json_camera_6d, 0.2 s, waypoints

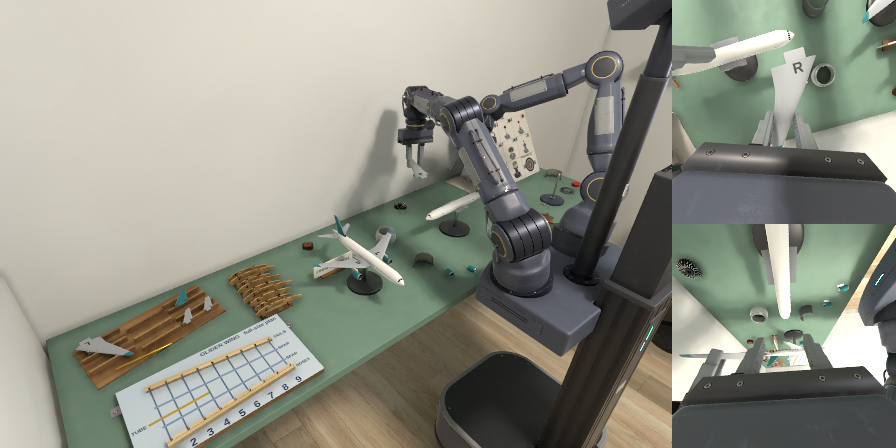R 403 -182 1409, -47 87 12, 60 42 -68, 55. L 272 -209 1474, 3 93 37, -96 13 -24, 28. Base. Camera 848, -1 -85 -53
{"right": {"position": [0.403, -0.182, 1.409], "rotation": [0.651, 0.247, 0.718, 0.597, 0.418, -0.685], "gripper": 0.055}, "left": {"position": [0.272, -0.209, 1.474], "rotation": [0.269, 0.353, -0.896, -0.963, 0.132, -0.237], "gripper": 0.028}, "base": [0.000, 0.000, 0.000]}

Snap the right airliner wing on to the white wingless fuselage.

{"right": {"position": [0.404, -0.182, 1.409], "rotation": [0.650, 0.247, 0.718, 0.597, 0.418, -0.685], "gripper": 0.055}, "left": {"position": [0.273, -0.210, 1.474], "rotation": [0.269, 0.352, -0.896, -0.962, 0.132, -0.237], "gripper": 0.022}, "base": [0.001, -0.007, 0.000]}
